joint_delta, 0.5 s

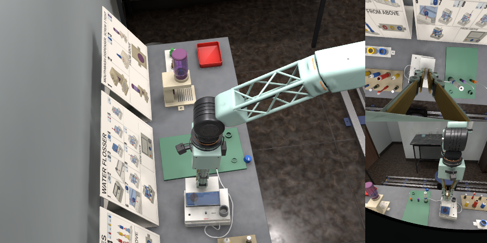R joints 5 62 59 1 54 -2, 1076 -95 176, 9 0 -100, -7 -100 -1, 11. Torso joints 216. Camera 1123 667 1546, 0 -59 -81, -99 9 -6

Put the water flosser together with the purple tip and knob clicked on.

R500504501500494500490
